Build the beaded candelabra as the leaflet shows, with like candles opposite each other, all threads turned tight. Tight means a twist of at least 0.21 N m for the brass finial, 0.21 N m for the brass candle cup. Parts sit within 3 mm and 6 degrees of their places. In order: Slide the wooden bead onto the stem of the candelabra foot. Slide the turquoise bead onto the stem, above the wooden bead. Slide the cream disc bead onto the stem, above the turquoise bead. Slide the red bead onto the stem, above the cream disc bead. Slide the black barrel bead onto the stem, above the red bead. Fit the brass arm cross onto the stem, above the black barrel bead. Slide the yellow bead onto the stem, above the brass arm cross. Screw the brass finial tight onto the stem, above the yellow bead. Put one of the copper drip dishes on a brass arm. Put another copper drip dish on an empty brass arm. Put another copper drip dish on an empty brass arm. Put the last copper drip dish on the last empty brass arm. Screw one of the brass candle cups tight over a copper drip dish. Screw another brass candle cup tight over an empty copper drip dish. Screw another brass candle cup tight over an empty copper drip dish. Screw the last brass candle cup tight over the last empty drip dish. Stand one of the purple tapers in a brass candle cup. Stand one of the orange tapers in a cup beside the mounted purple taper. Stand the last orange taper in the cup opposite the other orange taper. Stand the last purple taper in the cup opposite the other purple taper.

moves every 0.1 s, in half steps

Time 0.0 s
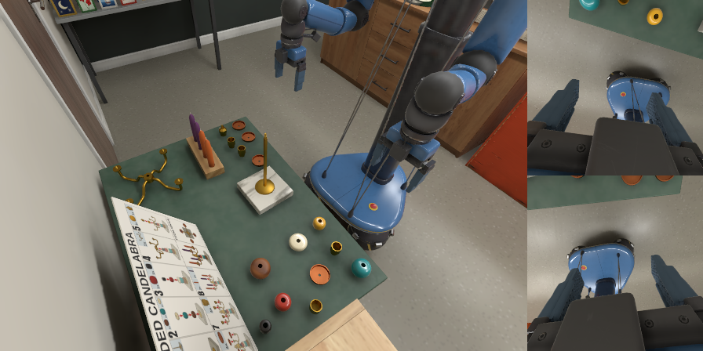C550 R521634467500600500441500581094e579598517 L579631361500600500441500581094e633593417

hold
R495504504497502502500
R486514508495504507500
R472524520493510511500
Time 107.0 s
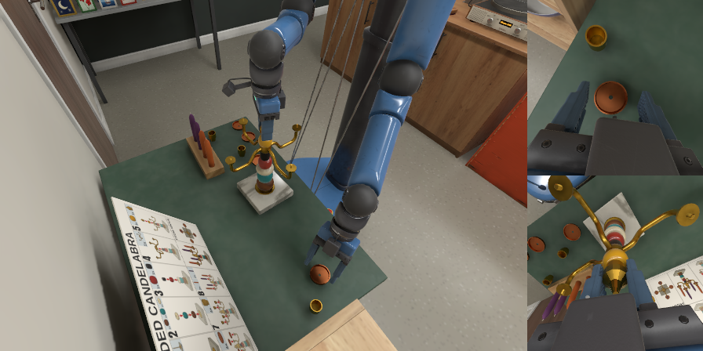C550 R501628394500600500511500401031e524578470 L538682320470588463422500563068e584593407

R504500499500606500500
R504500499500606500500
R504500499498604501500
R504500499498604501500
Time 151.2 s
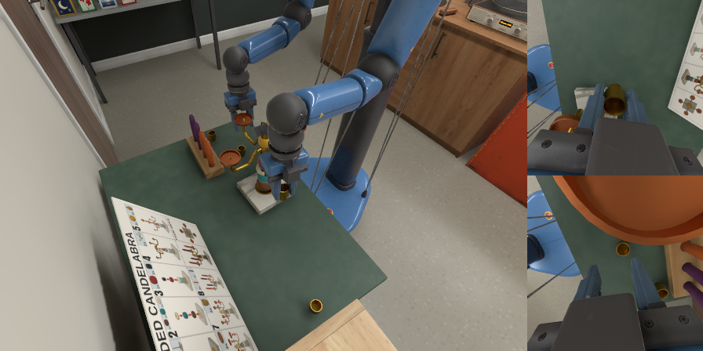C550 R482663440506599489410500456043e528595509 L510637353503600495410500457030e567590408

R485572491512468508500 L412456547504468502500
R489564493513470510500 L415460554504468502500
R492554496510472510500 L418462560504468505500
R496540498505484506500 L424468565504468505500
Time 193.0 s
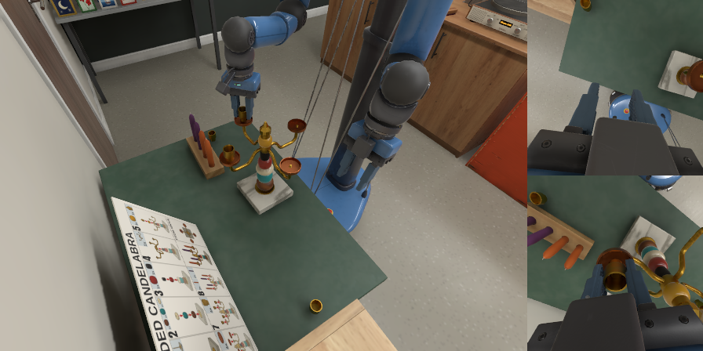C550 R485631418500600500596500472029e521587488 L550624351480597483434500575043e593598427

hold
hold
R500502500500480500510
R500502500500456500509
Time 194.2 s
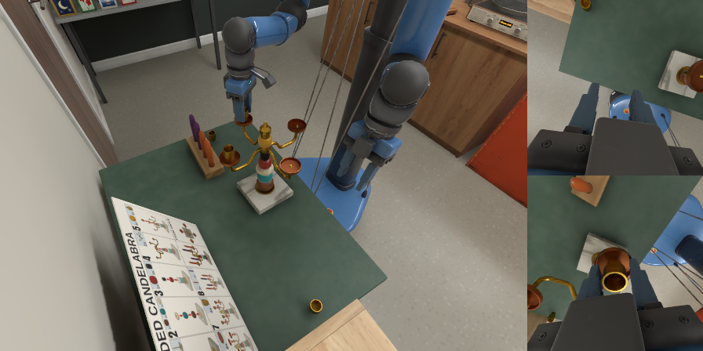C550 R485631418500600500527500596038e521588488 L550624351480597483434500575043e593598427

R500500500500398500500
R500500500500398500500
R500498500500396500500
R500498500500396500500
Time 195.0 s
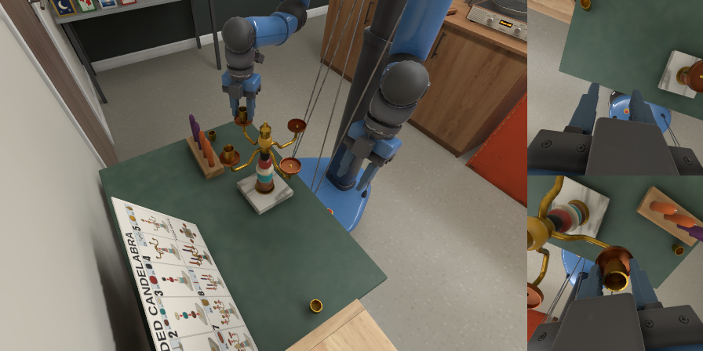C550 R485631418500600500404500526038e521588488 L550624351480597483434500575043e593598427

R500500500500398500500
R500498500500396500500
R500498500501396502500
R500500500501396502500
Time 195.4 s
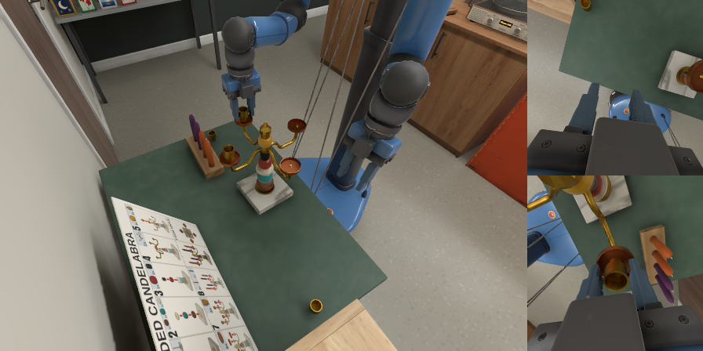C550 R485631418500600500413500450038e521588488 L550624351480597483434500575043e593598427

R500500500500396500500
R500500500500398500500
R500500500500398500500
R501500502500396500500
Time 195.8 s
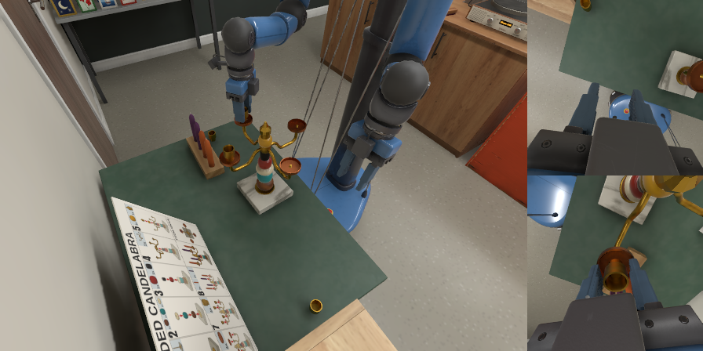C550 R485631418500600500474500403038e521587488 L550624351480597483434500575043e593598427

R501498502500396500500
R500498500500396500500
R500500500500396500500
R500500500500400500481
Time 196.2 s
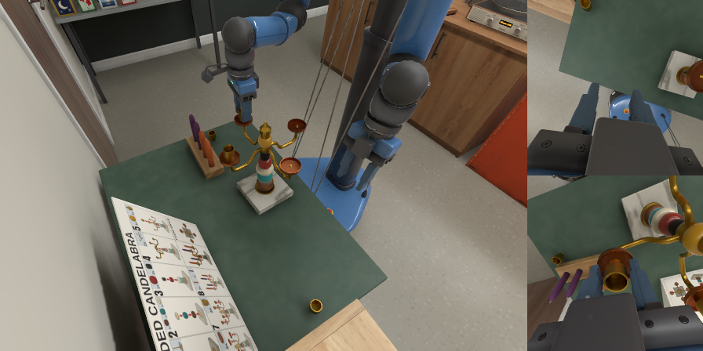C550 R485631418500600500550500414038e521587488 L550624351480597483434500575043e593598427

R500500500500418500500
R500500500500442500500
R500500500500486500500
R500498500500530500500
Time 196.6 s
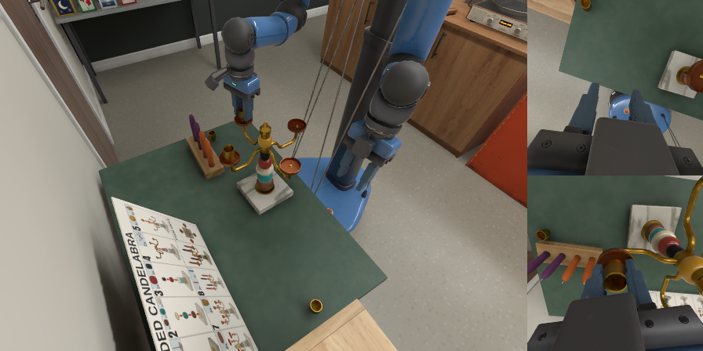C550 R485631418500600500572500431030e521587488 L550624351480597483434500575043e593598427

R500498500500568500500
R500498500500594500500
R500498500500602500500
R500498500500602500500
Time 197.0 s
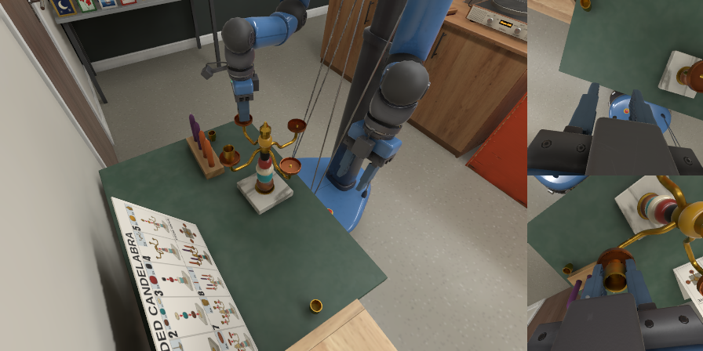C550 R485631418500600500511500401030e521587488 L550624351480597483434500575043e593598427

R500498500500604500500
R500498503500604500500
R500498503500604500500
R500498503500604500500
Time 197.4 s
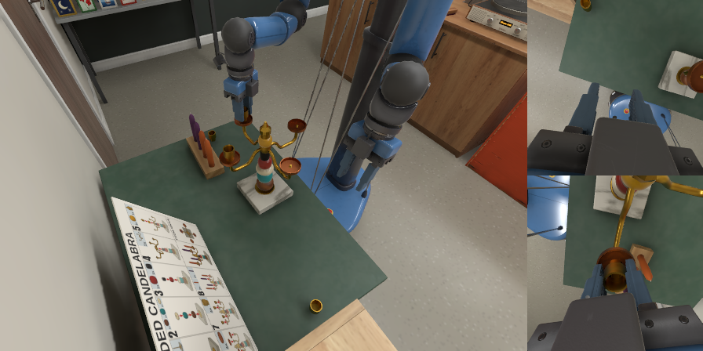C550 R485631418500600500437500422030e521588488 L550624350480597483434500575043e593598427

R500498503500604500500
R500498503500604500500
R500498503500602500500
R500498503500602500500
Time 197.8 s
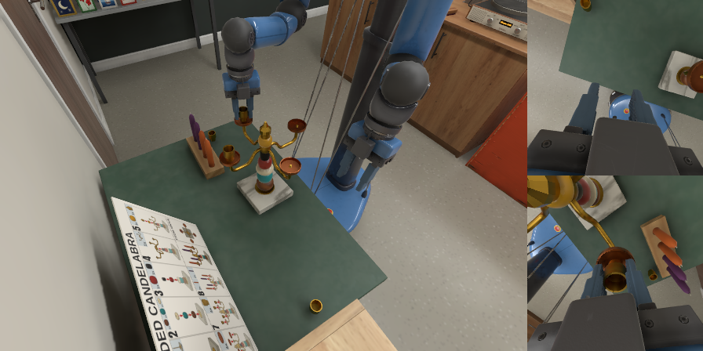C550 R485631418500600500401500489030e521588488 L550624350480597483434500575043e593598427

R500498503500604500500
R501498502500604500500
R501498502500604500500
R501498502500604500500
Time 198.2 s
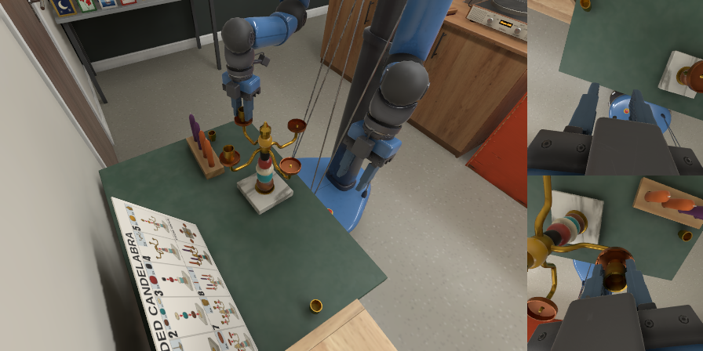C550 R485631418500600500423500563030e521588488 L550624351480597483434500575043e593598427

R501498502500602500500
R501498502500602500500
R501498502500604500500
R501498502500604500500
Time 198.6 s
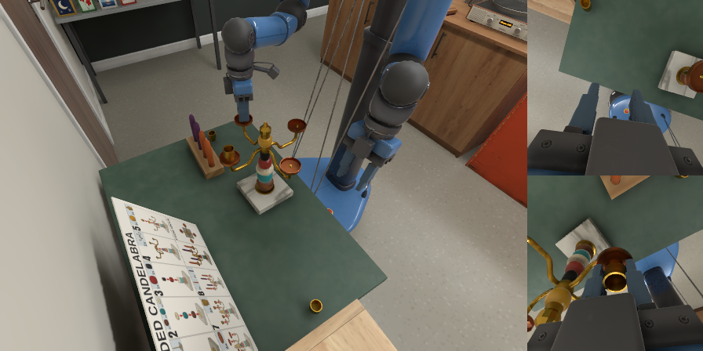C550 R485631418500600500490500600030e521588488 L550624351480597483434500575043e593598427

R501498502500604500500
R501498502500604500500
R501498502500604500500
R501498502500604500500
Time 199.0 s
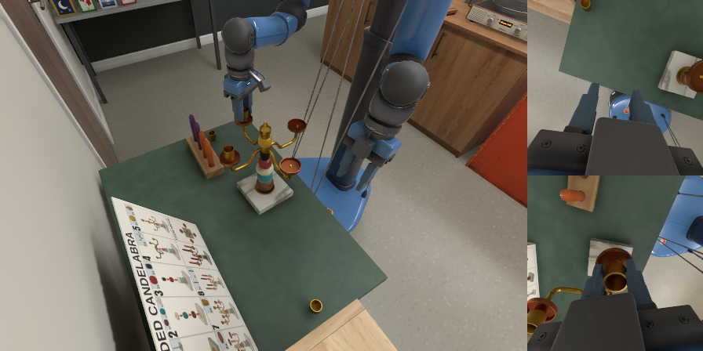C550 R485631418500600500564500577030e521588488 L550624351480597483434500575043e593598427

R501498502500602500500
R501498502500602500500
R501498502500604500500
R501498502500600500500
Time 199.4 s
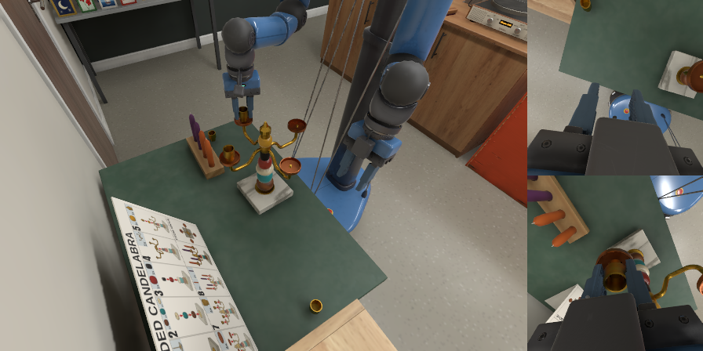C550 R485631418500600500599500510030e521588488 L550624351480597483434500575043e593598427

R500498500500584500500
R500498500500562500500
R500498500500534500500
hold
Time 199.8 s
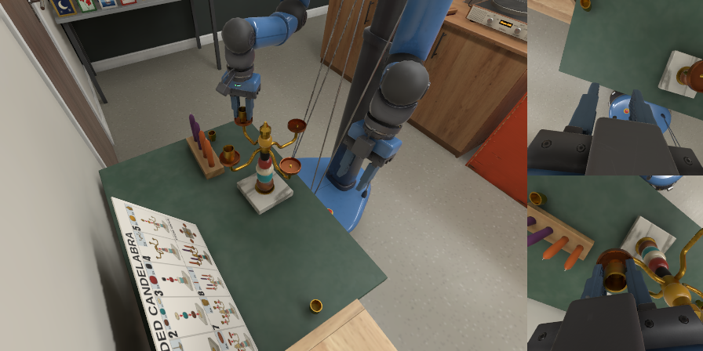C550 R485631418500600500596500472030e521587488 L550624351480597483434500575043e593598427

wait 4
R500496500
hold
hold
R500496500500480500510
R500496500500456500509
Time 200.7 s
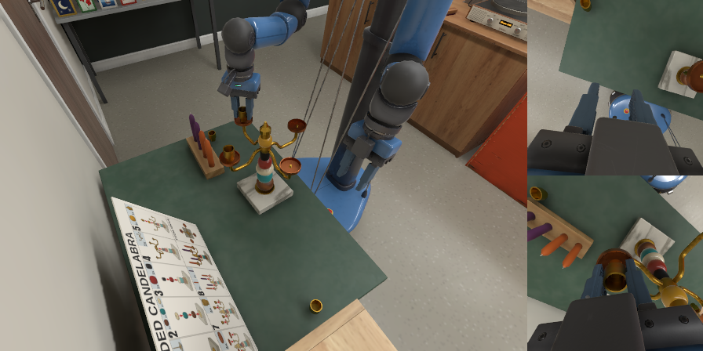C550 R485631418500600500598500482030e521588488 L550624351480597483434500575043e593598427

R500496500500430500500
R500496500500408500500
R501500502500400500500
R501500502500398500500
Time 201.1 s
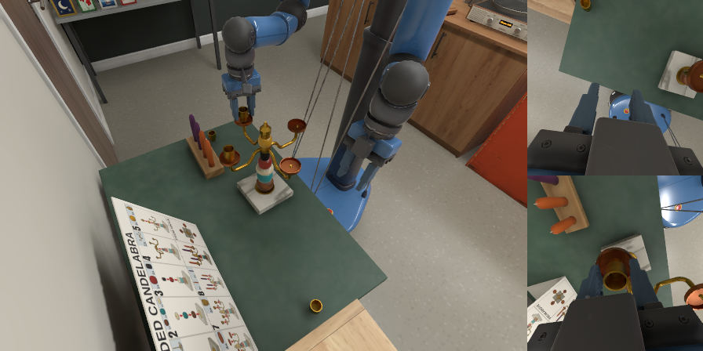C550 R485631418500600500587500548039e521587488 L550624351480597483434500575043e593598427

R501500502500396500500
R500500500500396500500
R500498500500396500500
R500498500500396500500
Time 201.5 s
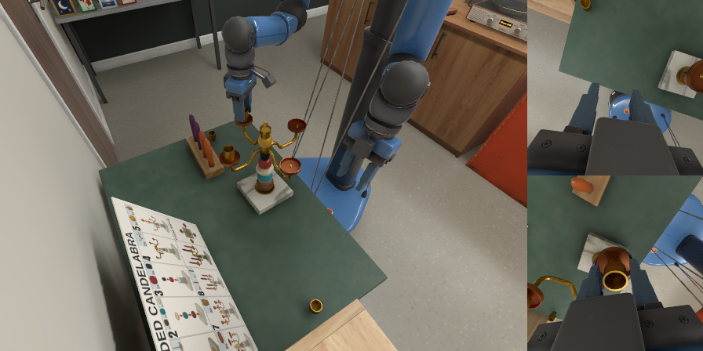C550 R485631418500600500527501596039e521588488 L550624351480597483434500575043e593598427

R501500502502396499500
R501500502502398499500
R500498500500398500500
R500498500500396500500
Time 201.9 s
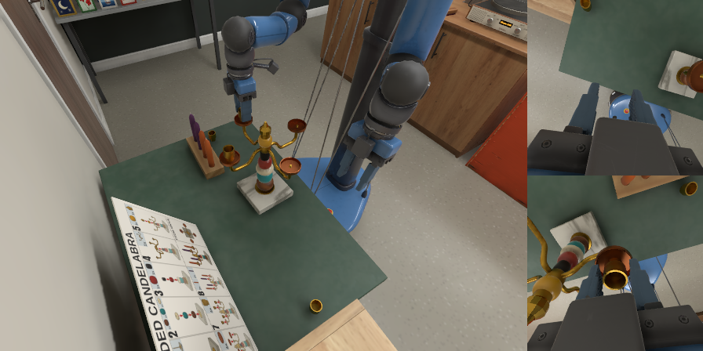C550 R485631418500600500451500587039e521587488 L550624351480597483434500575043e593598427

R500500500500396500500
R500500500500396500500
R500500500500396500500
R500500500500396500500
